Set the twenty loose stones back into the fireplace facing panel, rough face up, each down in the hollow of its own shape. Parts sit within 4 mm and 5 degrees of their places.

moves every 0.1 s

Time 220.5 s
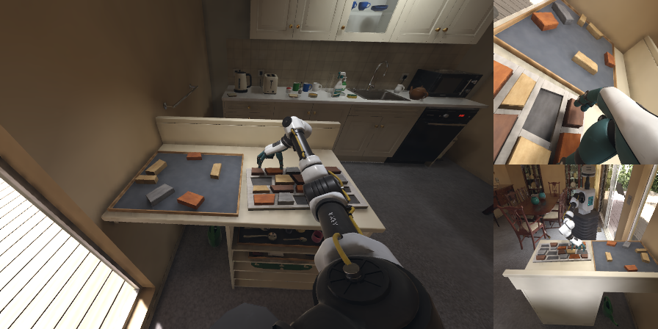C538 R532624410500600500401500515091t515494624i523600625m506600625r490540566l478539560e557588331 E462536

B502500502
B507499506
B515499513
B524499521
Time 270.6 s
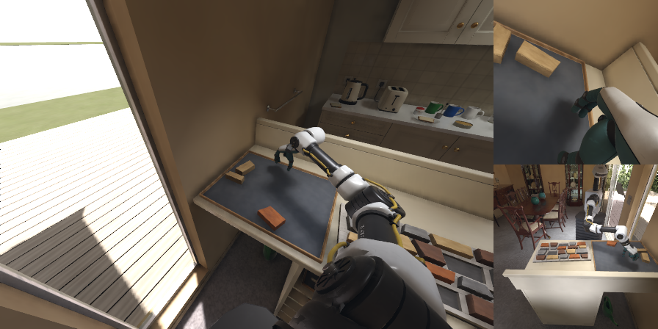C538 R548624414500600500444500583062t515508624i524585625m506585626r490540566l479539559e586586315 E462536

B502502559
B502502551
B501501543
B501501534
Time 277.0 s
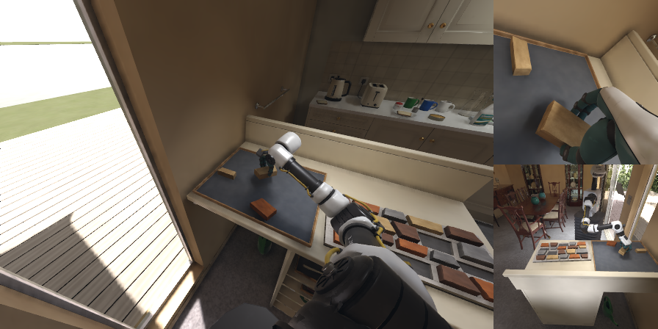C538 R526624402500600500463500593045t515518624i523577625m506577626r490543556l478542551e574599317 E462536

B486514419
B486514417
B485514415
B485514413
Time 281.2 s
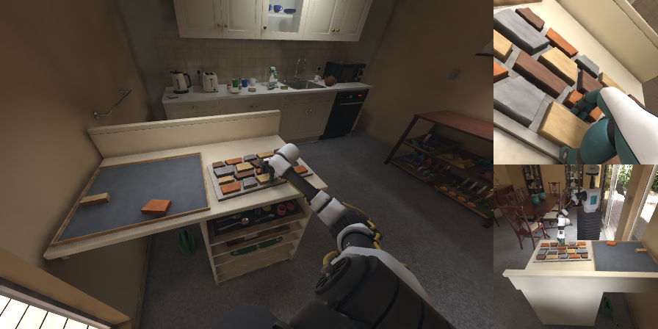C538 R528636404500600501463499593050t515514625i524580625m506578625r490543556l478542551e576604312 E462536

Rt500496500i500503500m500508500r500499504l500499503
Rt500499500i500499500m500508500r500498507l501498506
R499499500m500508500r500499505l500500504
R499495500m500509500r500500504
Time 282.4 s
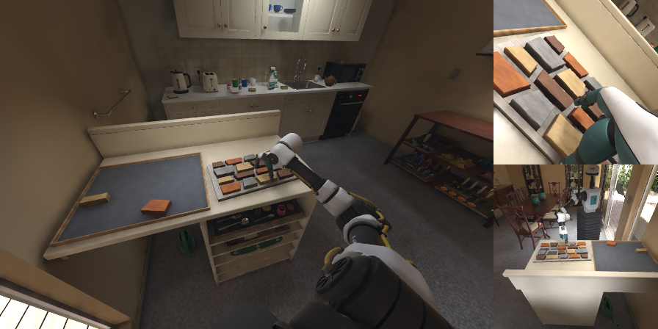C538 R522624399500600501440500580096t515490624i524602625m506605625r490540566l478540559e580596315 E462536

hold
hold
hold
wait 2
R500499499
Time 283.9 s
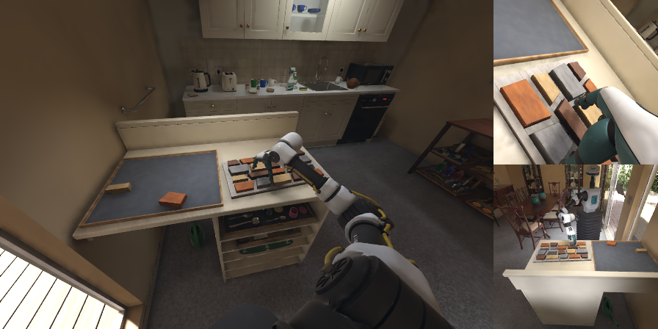C538 R521624398499600501436499577096t515489623i524602626m506605625r490540566l479539560e582595314 E462536

B492504568
B491504576
B490505581
B490505581
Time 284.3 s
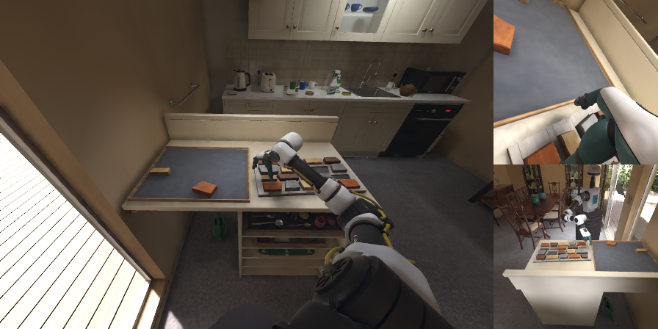C538 R521624398499600500436499577096t515489623i524602626m506605625r490540566l479539560e583595313 E462536

B490505582
B491505579
B491505574
B492504566
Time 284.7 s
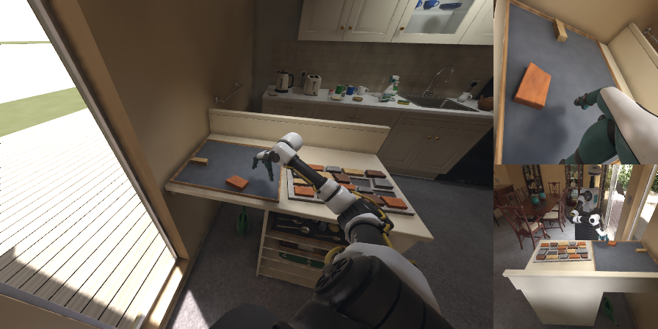C538 R521624398500600500436499577096t515489623i524602626m506605625r490540566l479539560e583595313 E462536

R500498499 B493503558
R500498499500500500500 B495503547
B496502535
B497502521
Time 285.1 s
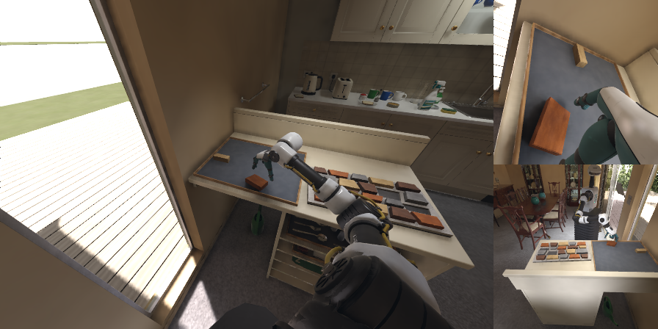C538 R521624398500600500436500577096t515489623i524602626m506605625r490540566l479539560e581596314 E462536

B499501509
hold
hold
hold
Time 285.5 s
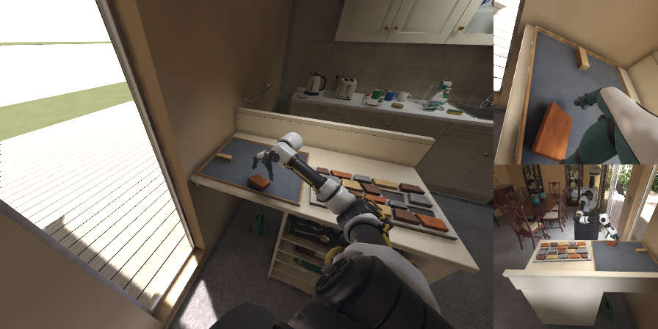C538 R521624398500600500436500577096t515489623i524602626m506605625r490540566l479539560e580596315 E462536

hold
hold
R496504498
R492511498500499500500
R491517499
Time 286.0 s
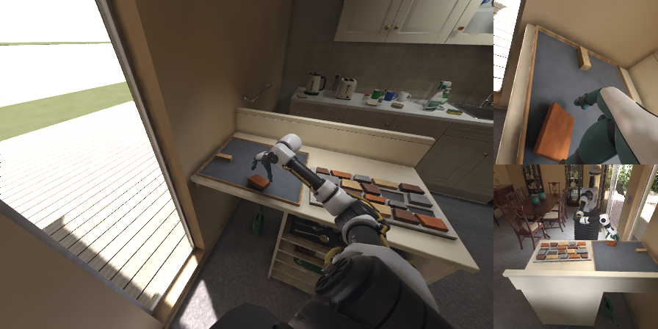C538 R520626398499600500436499577096t515489623i524602626m506605625r490540566l479539560e578598315 E462536

R493518499
R497519499
R499517498
R500514499
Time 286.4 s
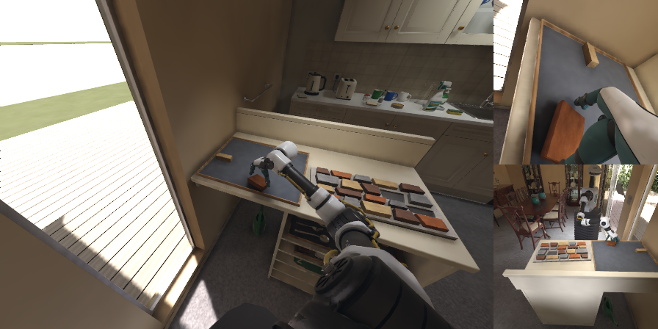C538 R519634398500600500435500576096t515489623i524602626m506605625r490540566l479539560e575604313 E462536

R499511499
R499505499
hold
hold
hold
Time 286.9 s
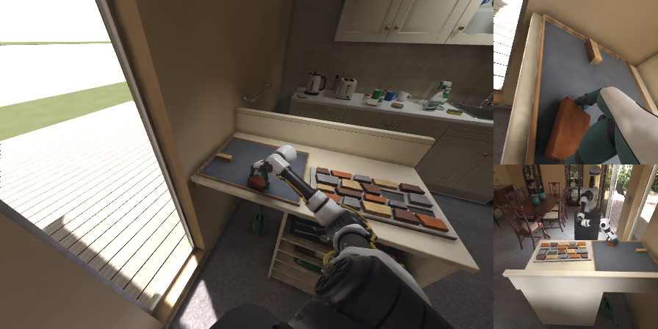C538 R518637398500600500435500576096t515489623i524602625m506605625r490540566l479539560e574605312 E462536

hold
Rt500515501i500490500m500488500
hold
Ri500493500m500489500
Rt500507502i500499501m500499500
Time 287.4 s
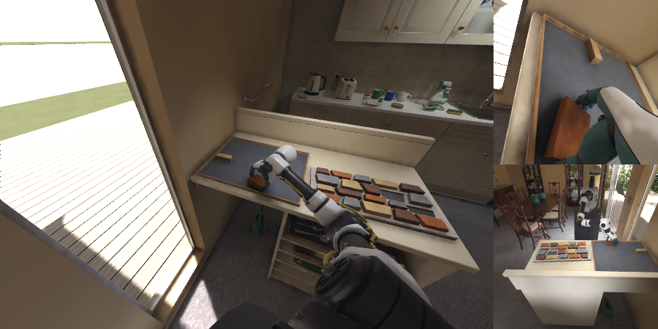C538 R518638398500600500435500576085t515497624i524598625m506596625r490540566l479539560e574605312 E462536

Rt501525502i499489503m500491500r500500497l500500498
Rt502543498i498479503m500482499l500500497
R500496499t503548495i498475502m500478498l501500497
R499492499t503547494i498474501m500477498r500500497l501501497
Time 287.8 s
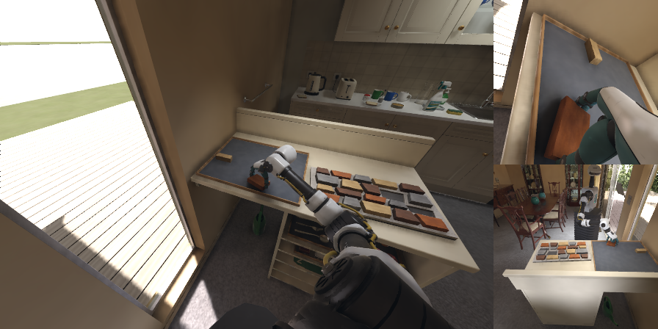C538 R519637398500600500435500576083t515500625i523598626m506596625r490540563l479539557e574605312 E462536

R499483499r500500497
R499473499l500500498
R501470499500501500500i499474501r500500497l500500498
R502473499500505500500
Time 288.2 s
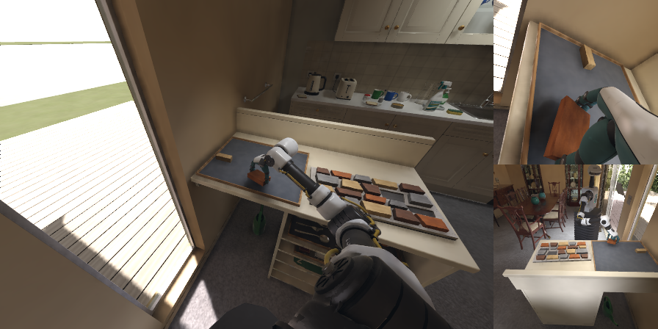C538 R519629398500600500436500577082t515500625i524598626m506596625r491540560l479540554e575602314 E462536

R504480501500512500500r500500497l500501498
R506485504500520500500
R508490507500527500500
R510494508500532499500r499501498l500501499
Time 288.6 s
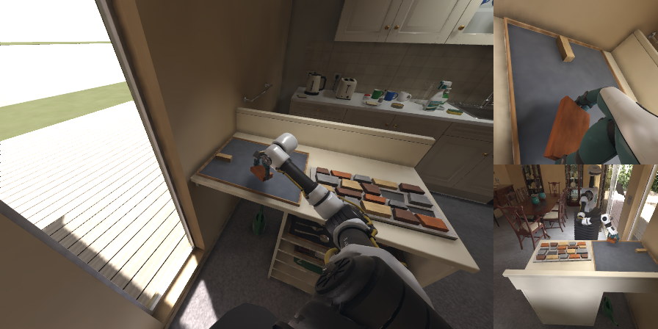C538 R521624401499600500461500592082t515500625i524598626m506596625r491540558l479540552e574602315 E462536

R511497509500536499500
R511497509500537500500
R511497509500537500500r500502499l500501499
R512498509500537499500
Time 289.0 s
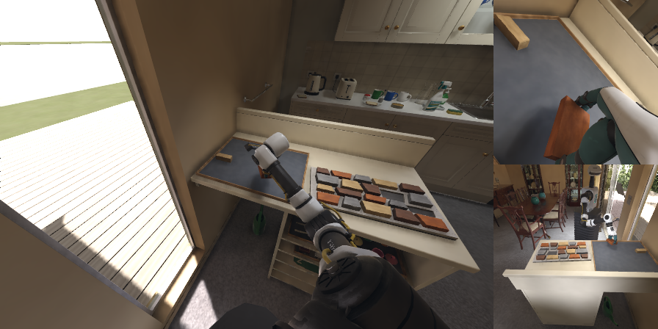C538 R526624405499600500510500599082t515500625i524598626m506596625r490542556l478542551e561609316 E462536

R512498509500537499500
R512498508500537499500
R512497508500537499500
R512497508499537499500
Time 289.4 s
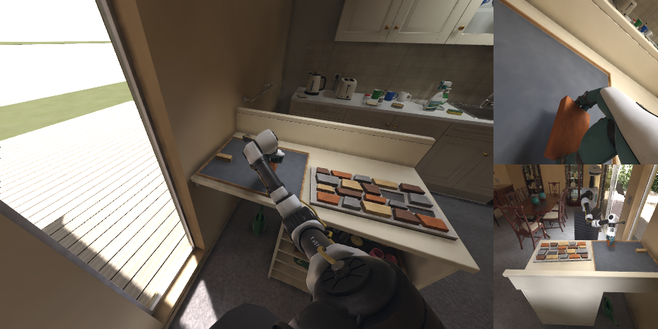C538 R531624409499600500558501581082t515500625i524598626m506596625r490543556l478542551e545611319 E462536

R512497509500537499500
R511498509500537499500
R511498508500535499500
R510497507500531500500
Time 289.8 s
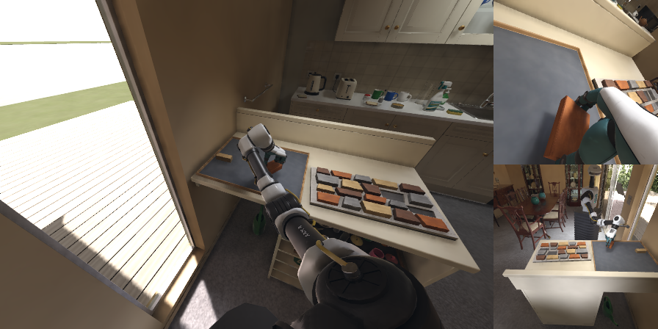C538 R536624413500600499590501544082t515500625i524598626m506596625r490543556l478542551e531603326 E462536

R508497504500525500500
R506496503500517500500
R503496500500509499500
R501496499500504499500
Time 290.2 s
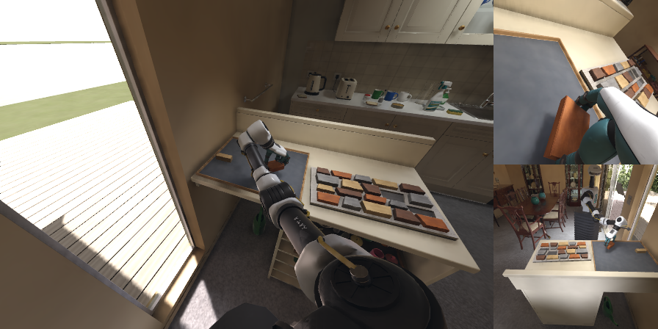C538 R538624414500600499597500524082t515500625i524598626m506596625r490543556l478542551e526595330 E462536

hold
hold
hold
B502498494
Rt504546494i498474501 B504495482
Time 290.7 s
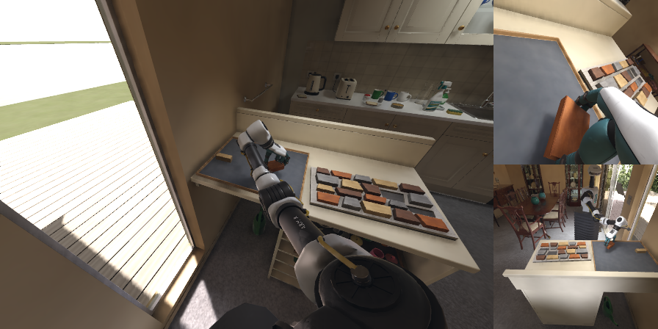C538 R538624415500600499597500524082t515500625i524598626m506596625r490543556l478542551e525595331 E462536

B507490469
B509486456
B512482445
B514479436
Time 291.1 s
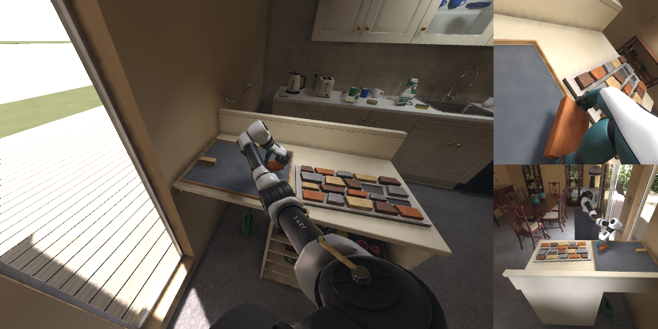C538 R538624415500600499597500524082t516499625i524598626m506596626r490543556l478542551e525595331 E462536

B516477428
B516475422
B517474419
B517473418
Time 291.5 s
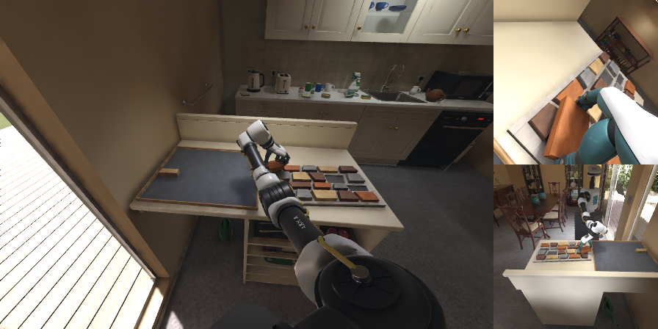C538 R538624415500600499597500524082t516499625i524598626m506596626r490543556l478542551e526595330 E462536

B517474420
B516475423
B515477429
B513480437
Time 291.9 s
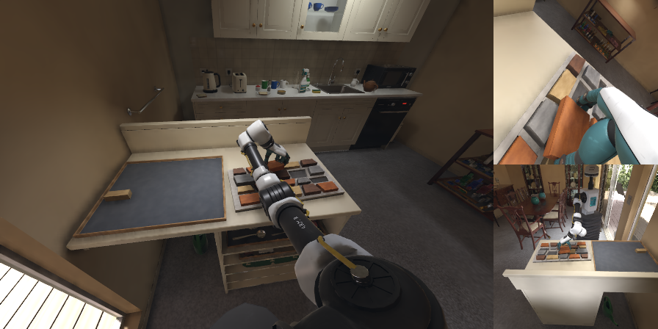C538 R538624414500600499597500524082t516499625i524598626m506596626r490543556l478542551e525595330 E462536

B511483447
B509487457
Rt501546494 B507491471
B504495484
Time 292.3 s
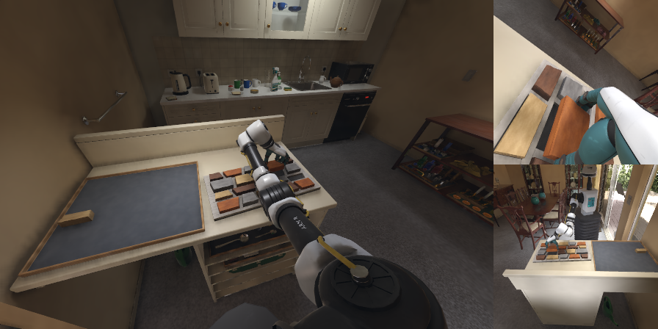C538 R538624414500600499597500524082t516499625i524598626m506596626r490543556l478542551e525595330 E462536

hold
hold
hold
hold
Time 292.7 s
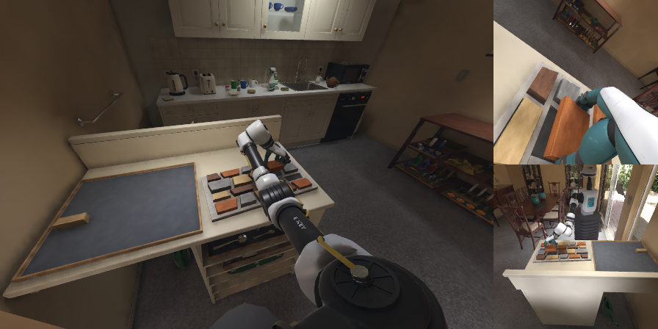C538 R538624414500600499597500524082t515499625i524597626m506596626r490543556l478542551e525595330 E462536

R501498499
hold
hold
hold
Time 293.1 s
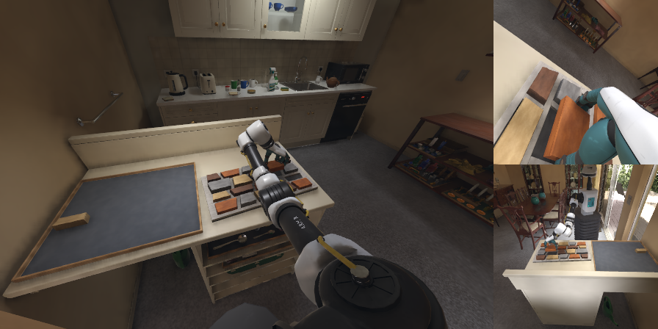C538 R538624414500600499597500524082t515499625i524597626m506596626r490543556l478542551e525595330 E462536

R500502500
R500508501500501500500
R500514502
R500515500
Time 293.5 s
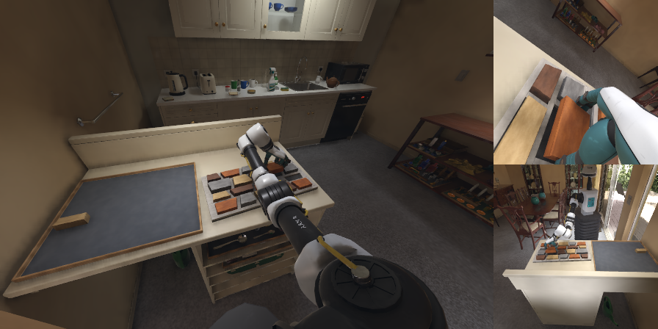C538 R538629416500600499597500523082t515499625i524597626m506596626r490543556l478542551e524594331 E462536

R500513499
R501511498
R500508498501501500500
R500507498
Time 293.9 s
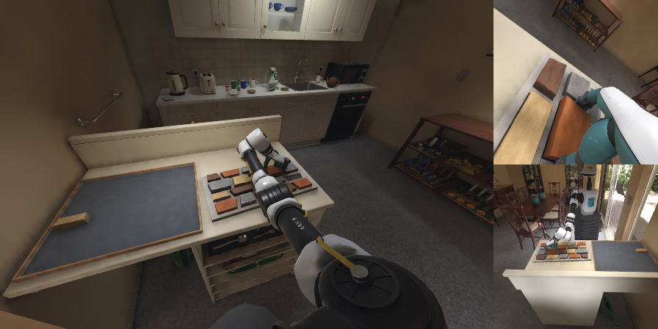C538 R538634416500600499598500522082t515499625i524597626m506596626r490543556l478542551e524596330 E462536

R500505498
R500504498
R500502498
hold
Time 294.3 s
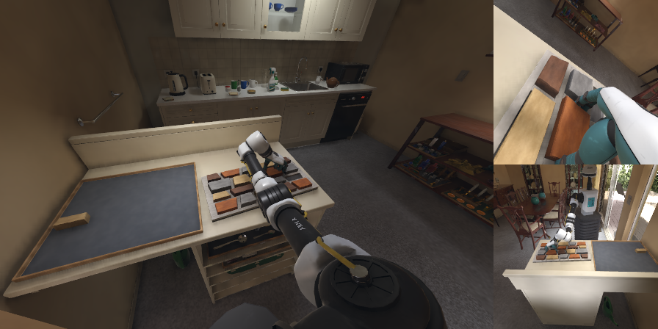C538 R538636416500600500598500522082t515499625i524597626m506596626r490543556l478542551e524596330 E462536

hold
R501500498t502535498i499480502m499483499
Rt500512501i500493501m500494500
Rt500499500i500501500m500501500
Rt500497500i500503500m500503500
Rm500504500
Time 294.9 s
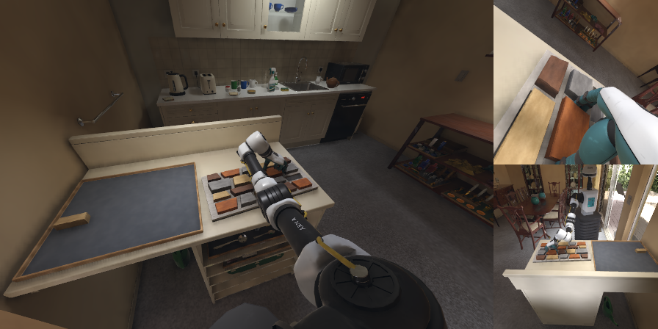C538 R538637416501600500598499522087t515496624i524599626m506596626r490543556l478542551e524596330 E462536

Ri500502500
Ri500499500
Rm500503500
R501498498m500504500
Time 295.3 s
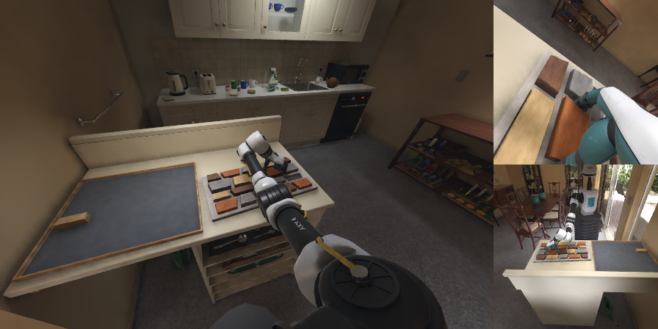C538 R538637416501600500598499522089t515495625i524600626m506597626r490543556l478542551e524596330 E462536

R500495498
R500490498m500504500
R500481498500500500500m500504499
R500474498t500496499i500504499m500508499r500499501l500499501
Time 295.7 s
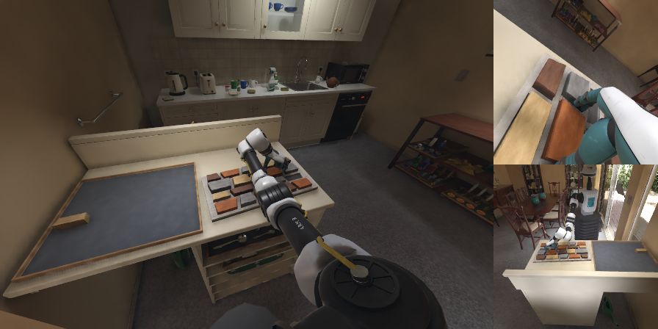C538 R538632416500600500598500522090t515495625i524600626m507601625r490543556l478542551e524595330 E462536

R499474498501497500500t500494499i500505499m500505500r500497503l500500503
R500478498500492500500r500498506l500499504
R501483498500485500500r500499504l501498506
R502487499500478500500t500499500r500500503
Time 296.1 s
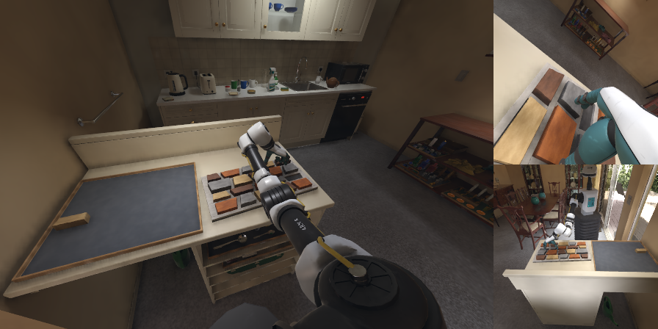C538 R538625416500600500594500535096t515489623i524605625m507606626r490540561l478540556e527597330 E462536

R502492499500471500500t500499500r500500502l500499502
R502496498500467500500r500500502l500500502
R502498498500465500500r500500502
R502498498500466501500r500500502
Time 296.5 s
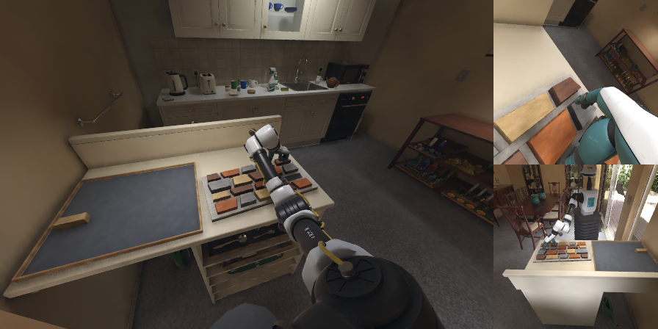C538 R539624416501600500569500573096t515489623i524605625m507606626r490540564l478540559e538605325 E462536

R502497499500466501500r500500502
R501498499500465500500r500500502l501499501
R502498499500465500500
R502498499500465501500
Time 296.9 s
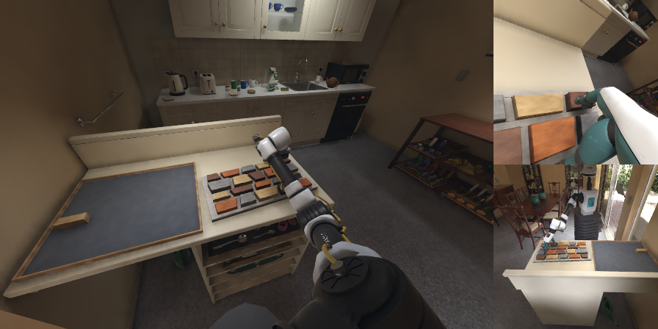C538 R540624416501600500527500596096t515488623i524605625m507606626r490540566l479539560e554606321 E462536

R502498499500466501500
R502498499500466501500
R502498499500465501500
R503497499500465501500
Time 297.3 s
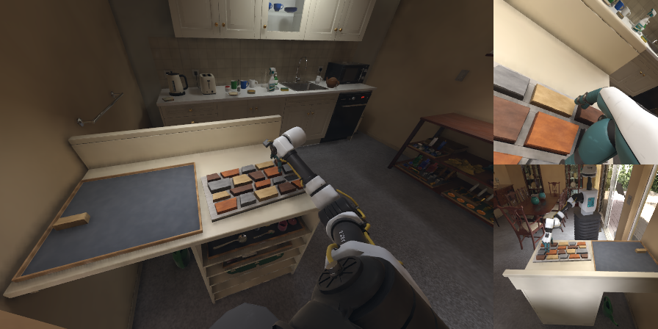C538 R540624416501600499479501598096t515488623i524605625m507606626r490540566l479539560e569599319 E462536

R503498499500466501500
R503497500501466501500
R502498500501469501500
R501497499500473501500
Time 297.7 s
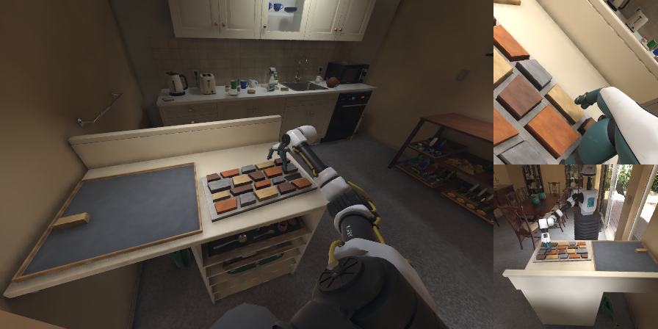C538 R541624416500600500439500580096t515488623i524605625m507606626r490540566l479539560e574592321 E462536

R500498498500480500500
R500498498500487500500
R500499498500494500500
hold
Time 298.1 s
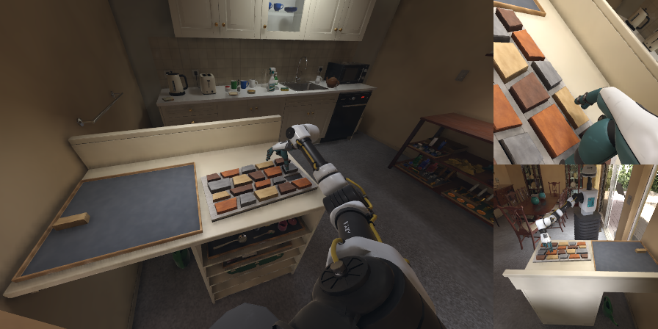C538 R541624416500600500427500569096t515488623i524605625m507606626r490540566l479539560e572591323 E462536

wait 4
R500498498
hold
hold
hold
B500500505
B500501513
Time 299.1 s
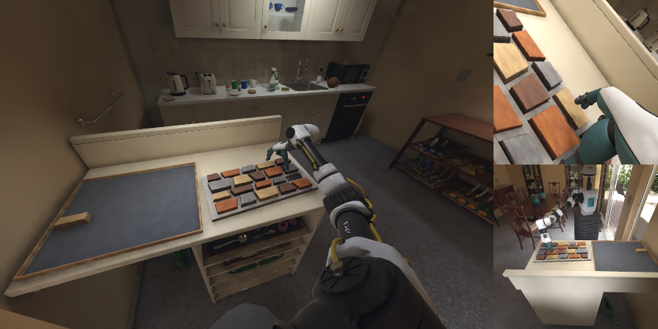C538 R541624416500600500428500569096t515488623i524605625m507606626r490540566l479539560e572591323 E462536

R500498498 B500502524
B500504533
B500504543
B500505552
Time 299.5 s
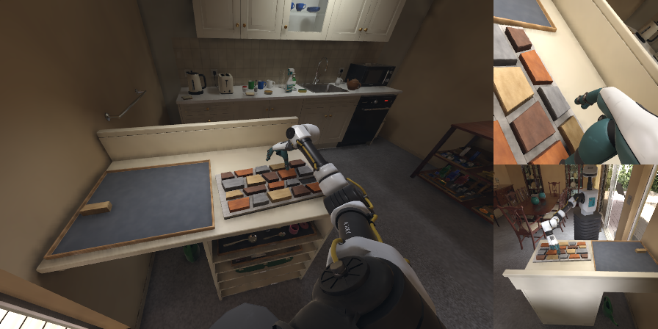C538 R541624416500600500428500569096t515488623i524605625m507606626r490540566l479539560e574591322 E462536

B500505559
B500506566
B500506572
B500507579
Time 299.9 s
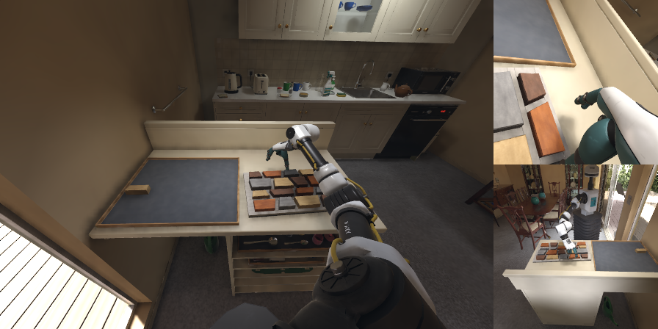C538 R541624416500600500428500569096t515488623i524605625m507606626r490540566l479539560e575591321 E462536

B499508582
B499508584
B500508586
B500508587
